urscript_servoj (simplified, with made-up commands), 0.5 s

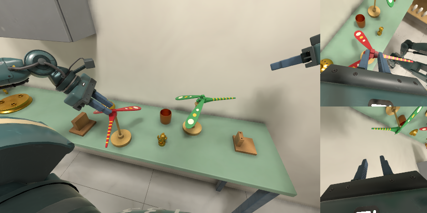R joints 71 8 -17 70 -122 93 153, 640 -67 1123, 39 67 -63, -86 51 1, 36. L joints 72 114 -74 125 -59 57 -50, 329 383 986, 40 -45 -79, -79 -61 -6, 25. Torso joints 358. Base. Head 30 40. Camera 103 43 1296, 66 39 -64, 50 -86 0
right: servoj([1.2385, 0.1452, -0.2979, 1.2134, -2.1223, 1.6218, 2.6788])
right: rq_move(171)
left: servoj([1.2590, 1.9932, -1.2878, 2.1865, -1.0250, 0.9915, -0.8783])
left: rq_move(198)
set_torso([0.358])
set_base([0.000, 0.000, 0.0000])
set_head([0.5287, 0.6930])

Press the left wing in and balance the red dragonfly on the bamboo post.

left: servoj([1.3005, 2.0259, -1.1613, 2.0584, -0.9164, 1.2010, -0.9392])
left: rq_move(105)
set_base([0.000, 0.000, 0.0001])
